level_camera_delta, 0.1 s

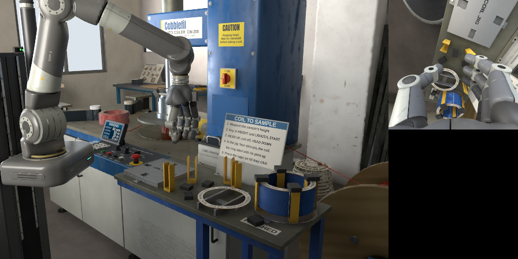R -49 293 1174, -1 100 0, 45 0 89, 46, tips 0 -36 176, 30 34 178, 0 34 178, -30 34 178. Base. Camera 496, 0 23 97, 100 1 0

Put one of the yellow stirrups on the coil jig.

R499499499500500500500t500500500i500500500m500500500r500500500 B513500512
